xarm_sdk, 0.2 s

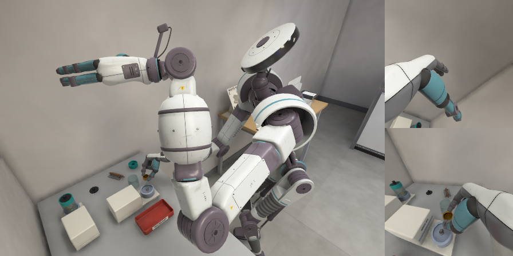R 685 100 114, 43 43 -80, 71 -71 1, 15, tips 22 33 153, 23 82 154, 9 56 79. L 693 344 766, 87 -47 -15, -48 -87 -7, 119, tips 21 14 152, 30 -130 154, 6 -130 154. Base. Camera 390 896 923, 4 -84 -53, -100 -3 -2
right.set_servo_cartesian([684.6, 100.1, 113.6, 179.5, -37.3, 45.3])
right.set_gripper_position(110)
right.move_thumb(21.6, 33.0, 152.9)
right.move_index(23.1, 82.0, 154.3)
right.move_middle(8.8, 55.5, 78.8)
left.set_servo_cartesian([693.2, 344.5, 766.4, -154.3, -80.1, -54.1])
left.set_gripper_position(850)
left.move_thumb(21.4, 13.5, 151.9)
left.move_index(29.9, -129.6, 153.6)
left.move_middle(5.8, -130.1, 154.5)
base.move(0.0, 0.0, 0.0)

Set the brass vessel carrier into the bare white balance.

right.set_servo_cartesian([682.6, 109.1, 111.6, 179.6, -37.4, 45.2])
right.set_gripper_position(4)
right.move_thumb(22.4, 41.5, 151.3)
right.move_index(23.9, 74.9, 152.9)
right.move_middle(8.8, 55.6, 78.8)
left.set_servo_cartesian([693.2, 344.9, 766.3, -154.4, -80.1, -54.1])
